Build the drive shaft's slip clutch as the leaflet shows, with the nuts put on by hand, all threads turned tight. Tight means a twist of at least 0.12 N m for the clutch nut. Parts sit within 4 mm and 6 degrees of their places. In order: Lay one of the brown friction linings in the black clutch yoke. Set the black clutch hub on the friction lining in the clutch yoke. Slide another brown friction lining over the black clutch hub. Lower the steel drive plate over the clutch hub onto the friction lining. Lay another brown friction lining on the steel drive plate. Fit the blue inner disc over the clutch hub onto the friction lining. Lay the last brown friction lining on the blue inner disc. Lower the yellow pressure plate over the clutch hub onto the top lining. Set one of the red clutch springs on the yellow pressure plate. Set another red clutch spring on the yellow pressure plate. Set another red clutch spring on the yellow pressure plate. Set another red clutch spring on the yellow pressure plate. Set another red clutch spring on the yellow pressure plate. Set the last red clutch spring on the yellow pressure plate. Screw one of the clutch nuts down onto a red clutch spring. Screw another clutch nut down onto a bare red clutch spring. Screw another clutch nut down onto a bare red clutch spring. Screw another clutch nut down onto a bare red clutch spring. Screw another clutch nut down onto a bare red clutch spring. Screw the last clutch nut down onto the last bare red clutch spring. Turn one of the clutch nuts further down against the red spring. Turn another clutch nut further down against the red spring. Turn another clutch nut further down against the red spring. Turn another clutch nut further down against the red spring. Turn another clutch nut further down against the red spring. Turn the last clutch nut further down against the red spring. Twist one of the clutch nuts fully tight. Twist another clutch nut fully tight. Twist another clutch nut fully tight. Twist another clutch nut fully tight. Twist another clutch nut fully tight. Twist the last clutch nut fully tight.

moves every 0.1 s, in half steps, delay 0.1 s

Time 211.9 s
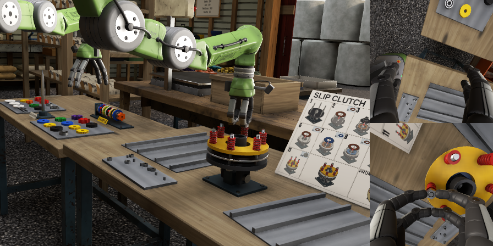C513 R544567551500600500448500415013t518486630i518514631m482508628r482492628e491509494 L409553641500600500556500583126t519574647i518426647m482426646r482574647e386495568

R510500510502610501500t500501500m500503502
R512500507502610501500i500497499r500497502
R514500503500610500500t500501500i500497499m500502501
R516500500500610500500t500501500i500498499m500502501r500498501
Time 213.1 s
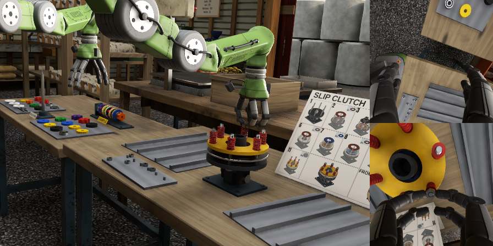C513 R552568549500600500488500599014t518484631i518515631m482512630r482487630e497511495 L409554641500600500556500583126t519574647i518426647m482426646r482574647e386495568

R495500481500610500500
R492498482500610500500i499498499
R489498482500610500500t500502499i499497499m500499500r500501500
R487498486500610500500r500501499
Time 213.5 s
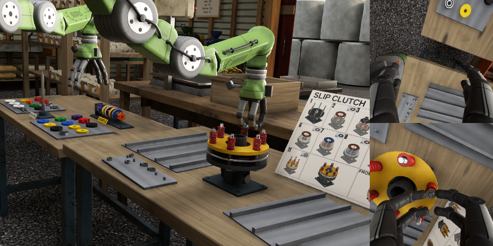C513 R551568546500600500565500576015t518484631i518515631m482512630r482487630e495515492 L409554641500600500556500583126t519574647i518426647m482426646r482574647e386495568

R485498489500602500500
R488498493500564500500i499497499
R496498495500522500500i499497499
Ri499497499m500501500r500499501
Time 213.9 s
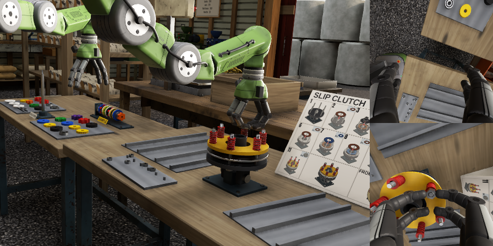C513 R549568544500600500593500537014t518485631i518515631m482511630r482488629e494518491 L409553641500600500556500583126t519574647i518426647m482426646r482574647e386495568

Ri499498499
Rt500501499
R499498497500494500500t500501500i500499500m500499500r500500499
R501498498500480500500t500499500i500501500m500499500r500500499
R505498503500444500500t500498500m500501500r500499499
